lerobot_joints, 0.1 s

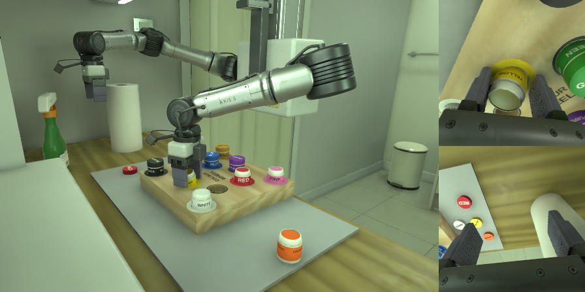R joints 111 29 -114 70 112 -85 36, 642 -224 238, 0 0 -100, 1 -100 0, 94. L joints 97 41 -112 99 92 -72 -7, 539 220 69, 0 0 -100, -90 -45 0, 55. Torso joints 327. Base. Camera 878 828 366, -56 -78 -29, -81 58 1
{"right_j1.pos": 111.4, "right_j2.pos": 29.1, "right_j3.pos": -113.7, "right_j4.pos": 70.2, "right_j5.pos": 111.7, "right_j6.pos": -84.9, "right_j7.pos": 35.5, "right_grip.pos": 99, "left_j1.pos": 96.6, "left_j2.pos": 41.4, "left_j3.pos": -111.6, "left_j4.pos": 98.7, "left_j5.pos": 92.3, "left_j6.pos": -72.1, "left_j7.pos": -7.4, "left_grip.pos": 59, "t1.pos": 327.5, "forward.pos": 0.0, "left.pos": 0.0, "turn_left.pos": 0.0}

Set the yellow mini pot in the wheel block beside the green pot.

{"right_j1.pos": 111.4, "right_j2.pos": 29.1, "right_j3.pos": -113.7, "right_j4.pos": 70.2, "right_j5.pos": 111.7, "right_j6.pos": -84.9, "right_j7.pos": 35.5, "right_grip.pos": 99, "left_j1.pos": 96.6, "left_j2.pos": 41.4, "left_j3.pos": -111.6, "left_j4.pos": 98.7, "left_j5.pos": 92.4, "left_j6.pos": -72.1, "left_j7.pos": -7.5, "left_grip.pos": 59, "t1.pos": 327.5, "forward.pos": 0.0, "left.pos": 0.0, "turn_left.pos": 0.0}
